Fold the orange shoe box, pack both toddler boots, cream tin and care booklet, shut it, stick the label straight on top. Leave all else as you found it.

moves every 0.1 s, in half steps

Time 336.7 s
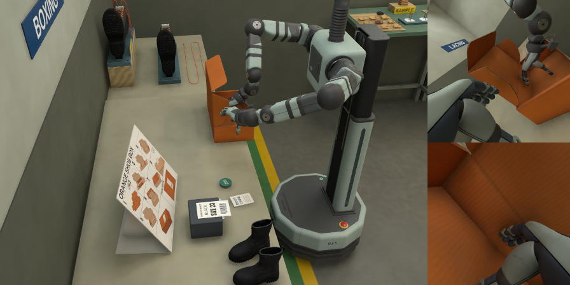C535 R506771678476597498403476491081t513490603i517589604m504589605r489590602e546677723 L515737618480590539542544421080t513511603i518411604m504410605r490410602e595676559

R441498495
R439498497
R441498495
R441498495
R439500494
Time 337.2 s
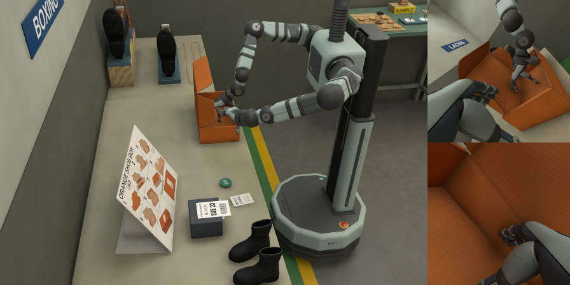C535 R490771676476597498403476491081t513490603i517589604m504589605r489590602e546679723 L515737618480590539542544421080t513511603i518411604m504410605r490410602e595676559

R439500497
R441498495
R446498496m499501500
R456498497
R476490501
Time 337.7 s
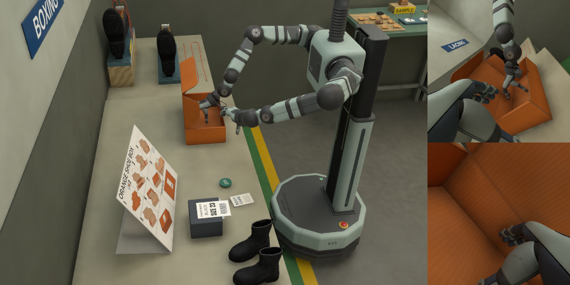C535 R475771674476597498403476491081t513490603i517589604m503589605r489590602e545684719 L515738618480590539542544421080t513511603i518411604m504410605r490410602e595676559

R511466503m500501500
R539440504
R551426504
R548422504e512440527
R544420506
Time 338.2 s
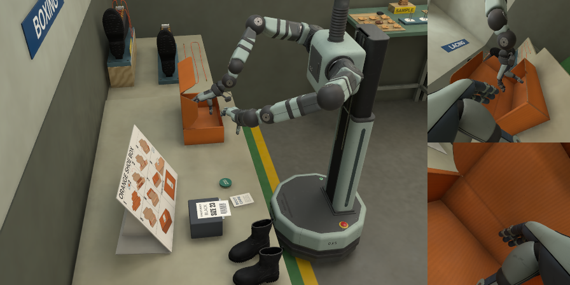C535 R483757675476597498403476491081t513490603i517589604m503590605r489590602e547671723 L515737618480590539542544421080t513511603i518411604m504410605r490410602e595676559

R542422507
R544422506
R539432504
R524458502
R508486503
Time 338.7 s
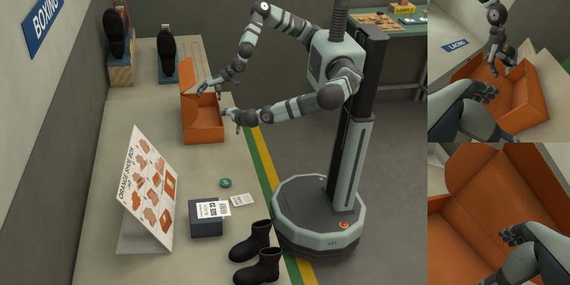C535 R492740676476597498403476491081t513490603i517589604m503590605r489590602e553657728 L515737618480590539542544421080t513511603i518411604m504410605r490410602e595676559

hold
hold
hold
hold
R503498503 L506496503
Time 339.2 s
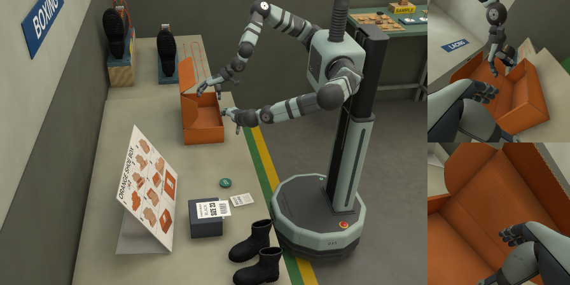C535 R492740676476597498403476491081t513490603i517589604m503590605r489590602e553657728 L515738618480590539542544421080t513511603i518411604m504410605r490410602e595676559

hold
hold
hold
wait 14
R508494509486498497500 L498494504510494490500
R512488516472496494500 L496490507519488479500
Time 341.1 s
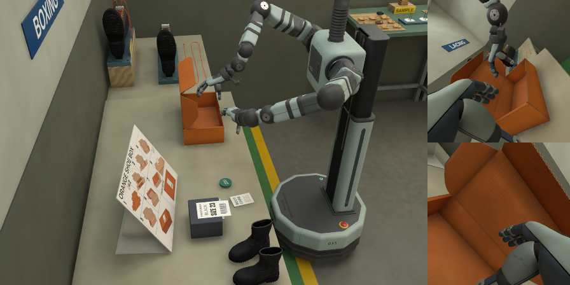C535 R492740676477597495403477491081t513490603i517589604m503590605r489590602e553657730 L515737618481589541545545422080t513511603i518411604m504410605r490410602e595676559

R515486522465494492500 L494490508523486475500
R516486520465494492500 L494488511523486475500
R518488519465494492500 L494490508525486474500
R516488517466494491500 L493490507525488474500
R516488517465494489500 L494492505525488474500
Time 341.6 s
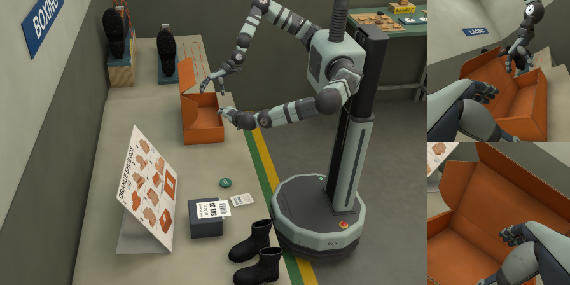C535 R496737680484593467402481493081t513490603i517589604m503590605r489590602e556660753 L514735620495583556562547437080t513511603i518411604m504410605r490410602e594681559

R515488516463496490500 L494490508525486474500
R515488519465496492500e518542571 L494490508523486472500
R515490519466494491500 L494490508523486475500
R516490517466494491500 L494492508523486475500
R516490517465494492500 L496492507525486474500
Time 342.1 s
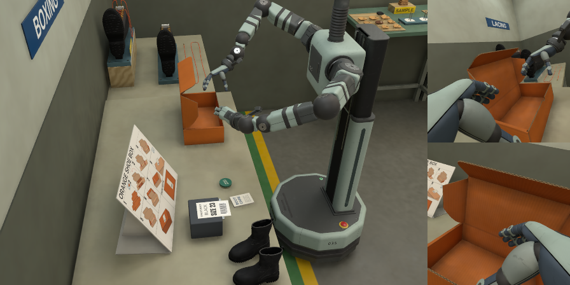C535 R500733683495578437401489493081t513490603i517589604m503590605r489590602e561669770 L512732623506567574581540458080t513511603i518411604m504410605r490410602e593686559

R515490516465494492500 L496492507525488474500
R515492516466494491500 L496492507525486474500
R515490516466494491500 L494492508523486475500
R515490516465496492500 L494492508523486475500
R515490516465496492500 L497492508523488472500
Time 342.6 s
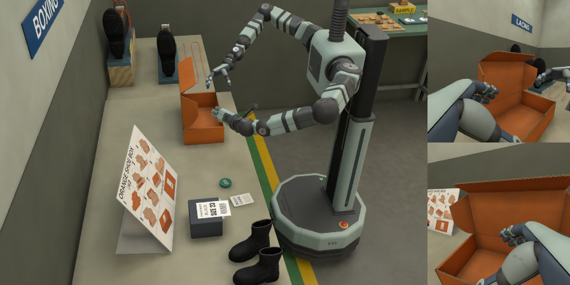C535 R504730686504555416401494491081t513490603i517589604m503590605r489590602e567679781 L510729625510547588593527476080t513511603i518411604m504410605r490410602e593690559

R517492515466494491500 L497492508525488474500
R517492515466494491500 L496492507525486474500
R517490515465494492500 L496494507525486474500
R517490515465494492500 L497492508523486475500
R515492513469496493500 L497492508522486477500
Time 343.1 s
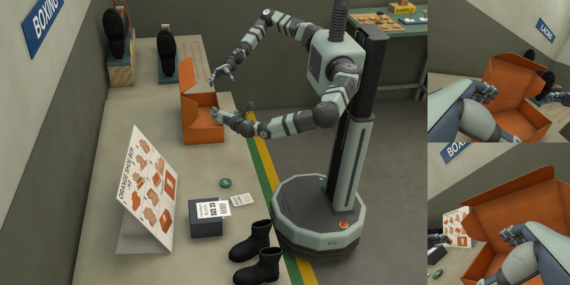C535 R508727689512529405401498487081t513490603i517589604m503590605r489590602e571687786 L508727627508526596599509489080t513511603i518411604m504410605r490410602e594694558

R511494509482498495500 L500494506513492485500
R506498503493498498500 L501498501506498495500
hold
R501500499 L501500501500500500500
L501498501
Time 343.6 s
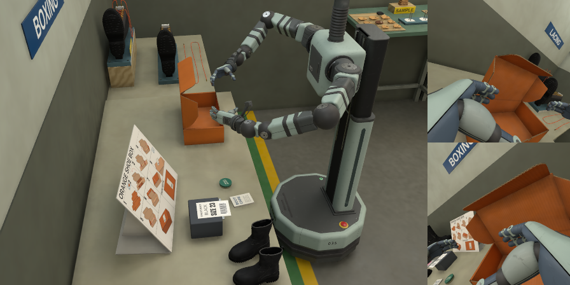C535 R509726690514517403401500485081t513490603i517589604m503590605r489590602e572690787 L508726628505517598600500494080t513511603i518411604m504410605r490410602e594694558

hold
hold
hold
L501498499
hold
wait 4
